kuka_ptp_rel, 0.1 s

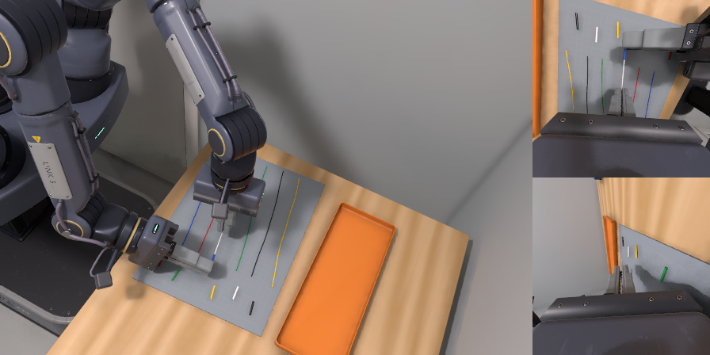R joints -34 54 -40 126 -10 -62 103, 553 -130 48, 92 21 -34, -33 -8 -94, 3. L joints -33 56 -12 71 -2 57 127, 545 -44 52, 3 -14 -99, -98 -19 0, 1. Torso joints 437. Camera 727 -436 818, -17 56 -81, 89 44 11

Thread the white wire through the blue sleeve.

R: GRIP(5.3)
L: PTP_REL {A1 -1.08, A2 0.95, A3 -0.57, A4 -1.29, A5 -0.36, A6 0.91, A7 1.25}
L: GRIP(4.7)
